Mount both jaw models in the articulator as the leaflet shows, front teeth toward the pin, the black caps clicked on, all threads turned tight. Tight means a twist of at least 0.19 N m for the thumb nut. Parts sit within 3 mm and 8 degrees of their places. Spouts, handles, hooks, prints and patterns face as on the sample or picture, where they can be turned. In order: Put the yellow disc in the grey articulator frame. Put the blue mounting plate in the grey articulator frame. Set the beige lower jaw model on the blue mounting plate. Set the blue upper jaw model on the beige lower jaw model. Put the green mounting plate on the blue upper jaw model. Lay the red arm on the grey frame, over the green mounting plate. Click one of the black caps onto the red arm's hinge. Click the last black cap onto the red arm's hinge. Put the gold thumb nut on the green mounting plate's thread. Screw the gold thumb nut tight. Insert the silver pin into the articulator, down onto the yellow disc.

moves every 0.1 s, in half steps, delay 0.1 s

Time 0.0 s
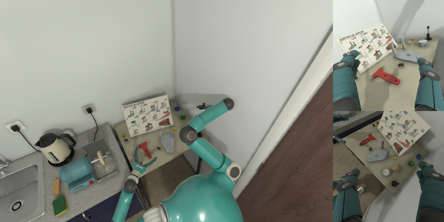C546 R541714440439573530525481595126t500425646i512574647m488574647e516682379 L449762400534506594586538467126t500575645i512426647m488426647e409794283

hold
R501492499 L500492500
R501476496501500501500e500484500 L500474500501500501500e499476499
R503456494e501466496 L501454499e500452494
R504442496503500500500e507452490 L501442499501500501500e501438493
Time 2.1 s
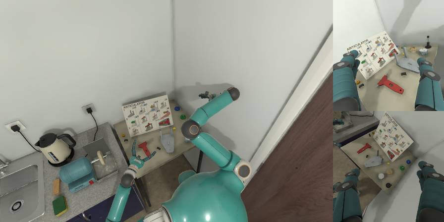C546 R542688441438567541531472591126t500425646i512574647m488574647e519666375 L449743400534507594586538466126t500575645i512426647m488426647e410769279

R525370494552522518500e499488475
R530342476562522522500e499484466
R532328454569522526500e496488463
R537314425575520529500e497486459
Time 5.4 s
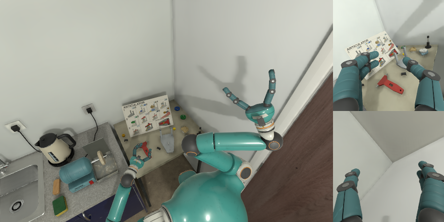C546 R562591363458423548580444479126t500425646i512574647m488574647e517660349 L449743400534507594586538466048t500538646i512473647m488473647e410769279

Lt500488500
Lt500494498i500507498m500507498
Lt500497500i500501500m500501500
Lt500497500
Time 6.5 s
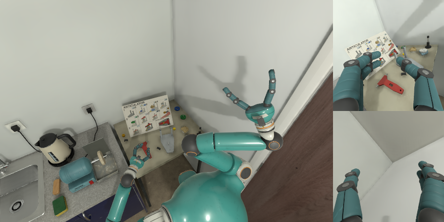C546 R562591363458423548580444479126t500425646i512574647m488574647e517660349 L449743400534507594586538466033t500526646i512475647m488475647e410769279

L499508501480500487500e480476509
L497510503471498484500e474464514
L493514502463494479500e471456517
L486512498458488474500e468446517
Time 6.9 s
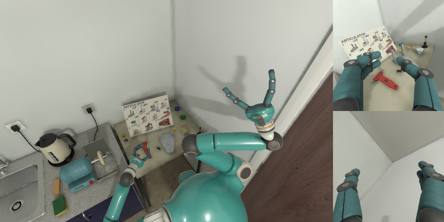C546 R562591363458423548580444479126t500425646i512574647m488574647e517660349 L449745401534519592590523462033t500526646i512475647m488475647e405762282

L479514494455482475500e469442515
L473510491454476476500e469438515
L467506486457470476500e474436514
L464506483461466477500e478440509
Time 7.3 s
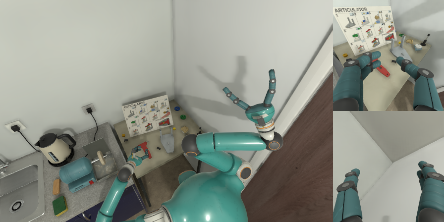C546 R562591363459423548580444479126t500425646i512574647m488574647e517660349 L444748399527543586596494473033t500526646i512475647m488475647e399749285

L464500483467466480500e482444508
L467496483473468485500e486450506
L471496484480474489500e489462503
L480498489486482492500e493476502
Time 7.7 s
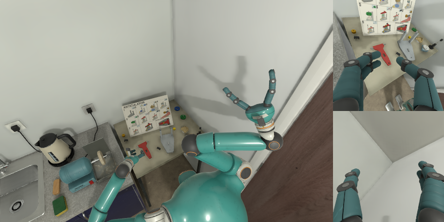C546 R562591363459423548580444479126t500425646i512574647m488574647e517660349 L437749395515558580598479497033t500526646i512475647m488475647e396740286

L490498496493490496500e497488503
L496496499
hold
hold
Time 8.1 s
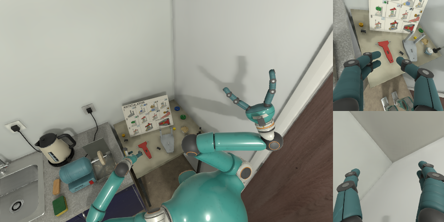C546 R562591363459423548580444479126t500425646i512574647m488574647e517660349 L434749394511563577597475507033t500526646i512475647m488475647e396737286

hold
hold
L499502501497498497500
L496508504491490495500e496490516
L490516507484482493500e495480526
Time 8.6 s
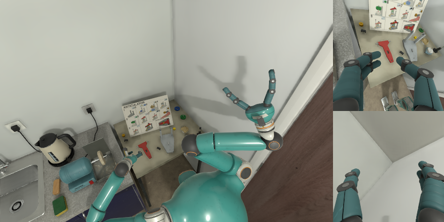C546 R562591363458423548580444479126t500425646i512574647m488574647e517660349 L434749394511563577596475508033t500526646i512475647m488475647e396737286

L485520508478476491500e494472533
L478518506477468489500e494462536
L472520504473462491500e494458541
L465512503474458492500e497452541
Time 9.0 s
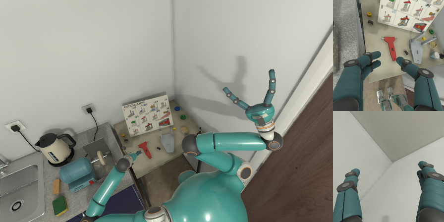C546 R562591364458423549580444479126t500425646i512574647m488574647e517660349 L430754395501575566590471532033t500526646i512475647m488475647e394729295

L460506498477454495500e500452538
L457502493479454499500e501454534
L459498491484458502500e502458527
L466496493489464503500e502464521
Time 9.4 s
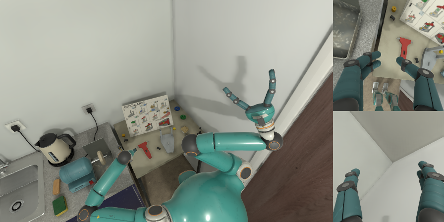C546 R562591363459423548580444479126t500425646i512574647m488574647e517660349 L421755394483585550574477564033t500526646i512475647m488475647e394719302

L474494492493472502500e502474516
L484494496496484502500e500486508
Le500494503
hold
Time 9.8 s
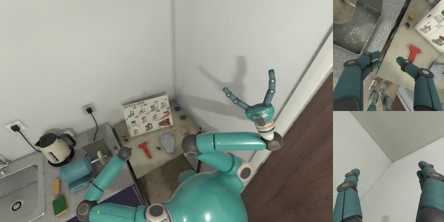C546 R562591363458423549580444479126t500425646i512574647m488574647e517660349 L416754393474587542562481576033t500526646i512475647m488475647e394715304

hold
hold
B500500499
B501500493
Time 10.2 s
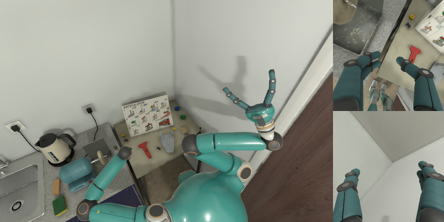C546 R562591363459423549580444479126t500425646i512574647m488574647e517660349 L416754393474587542562481576033t500526646i512475647m488475647e394715304

B503499482
B506497469
B508496457
B510496447
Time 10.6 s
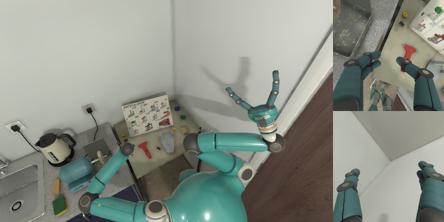C546 R565591363462423551578444474126t500425646i512574647m488574647e519660351 L421754402477587544567481572033t500526646i512475647m488475647e394715312

B511496438
B512495431
B513494426
B514493423
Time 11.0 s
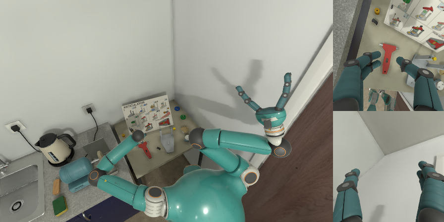C546 R575591360474423558571444457126t500425646i512574647m488574647e528660360 L443754430487587548581481555033t500526646i512475647m488475647e398715351

B514493422
B514494423
B513494426
B512495430
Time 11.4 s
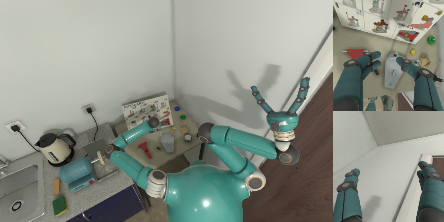C546 R585591357486423562561444444126t500425646i512574647m488574647e537660365 L469754452497587549591481538033t500526646i512475647m488475647e407715378

B511495437
B510496446
B508497456
B506498468
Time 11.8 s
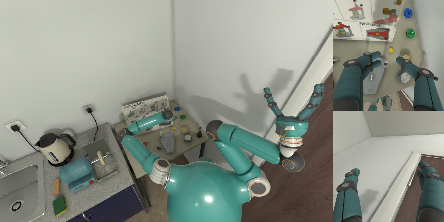C546 R592591351497423564550444434126t500425646i512574647m488574647e547660368 L495754466506587549596482521033t500526646i512475647m488475647e422715406

B504498480
B502499492
hold
L499500499
